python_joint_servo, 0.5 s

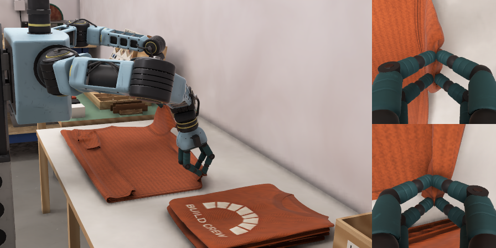R joints 102 61 -121 121 69 -62 66, 455 -232 54, 28 0 -96, 96 0 28, 0, tips 19 -7 128, 19 3 126, -19 8 129, -19 -8 128. L joints 98 56 -102 99 -92 78 42, 523 269 127, 14 0 -99, 99 0 14, 0, tips 19 10 128, 19 -5 127, -19 -7 128, -19 8 128. Torso joints 667. Base. Camera -143 -1505 599, 38 88 -28, 92 -39 3
right.servo_j([1.784, 1.065, -2.109, 2.119, 1.200, -1.089, 1.153])
right.gripper.move(0.000)
right.move_thumb(0.019, -0.007, 0.128)
right.move_index(0.019, 0.003, 0.126)
right.move_middle(-0.019, 0.008, 0.129)
right.move_ring(-0.019, -0.008, 0.128)
left.servo_j([1.709, 0.983, -1.774, 1.719, -1.601, 1.370, 0.737])
left.gripper.move(0.000)
left.move_thumb(0.019, 0.010, 0.128)
left.move_index(0.019, -0.005, 0.127)
left.move_middle(-0.019, -0.007, 0.128)
left.move_ring(-0.019, 0.008, 0.128)
torso.move(0.667)
base.move(0.000, 0.000, 0.000)

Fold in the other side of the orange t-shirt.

right.servo_j([1.762, 0.995, -2.079, 1.992, 1.256, -1.067, 1.090])
right.move_thumb(0.019, 0.009, 0.119)
right.move_index(0.019, -0.020, 0.111)
right.move_middle(-0.019, -0.022, 0.109)
right.move_ring(-0.019, 0.021, 0.109)
left.move_thumb(0.019, -0.008, 0.119)
left.move_index(0.019, 0.020, 0.111)
left.move_middle(-0.019, 0.020, 0.110)
left.move_ring(-0.019, -0.020, 0.110)
base.move(-0.026, 0.000, 0.000)
